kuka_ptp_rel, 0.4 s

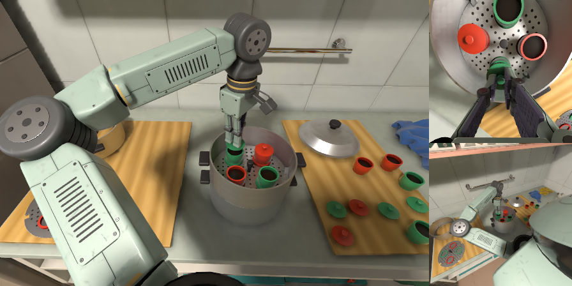R joints -43 105 70 111 68 103 63, 632 -114 197, 0 0 -100, -69 72 0, 12. Torso joints 606. Base. Camera 238 -10 560, 72 -9 -69, -12 -99 0

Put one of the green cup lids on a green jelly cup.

PTP_REL {A1 -0.13, A2 -1.22, A3 1.54, A4 1.11, A5 1.57, A6 -1.21, A7 -0.15}
GRIP(7.7)
